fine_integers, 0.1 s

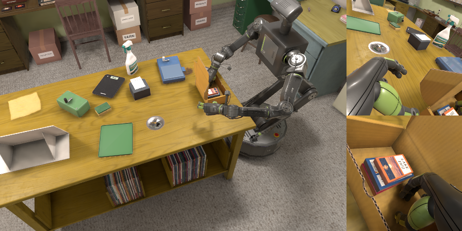R 480 -52 777, 2 -3 -100, 86 50 0, 28, tips 15 26 124, 23 68 124, 6 70 125, -10 41 64, -22 39 58. L 604 185 892, -15 -82 -56, -98 18 0, 73, tips 15 -3 124, 24 -91 126, 7 -91 125, -10 -40 66, -22 -39 59. Base. Camera 1122 1221 2125, -18 -62 -76, -95 31 -3
48000,-5249,77699,15510,26976,-275,2758,1474,2635,12356,2348,6834,12447,644,6952,12475,-996,4082,6350,-2160,3901,5764,60438,18531,89159,14578,-17428,7776,7317,1497,-251,12421,2390,-9058,12561,664,-9079,12537,-985,-4025,6614,-2169,-3902,5913,0,0,0

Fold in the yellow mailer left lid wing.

47850,-5528,76503,15551,26987,-554,2933,1486,2617,12418,2339,7023,12493,644,7004,12525,-1049,4085,6292,-2145,3906,5701,64441,17410,88799,14285,-17186,8007,7310,1491,-213,12413,2345,-9064,12556,669,-9077,12541,-986,-4024,6622,-2135,-3910,5868,2,17,-5
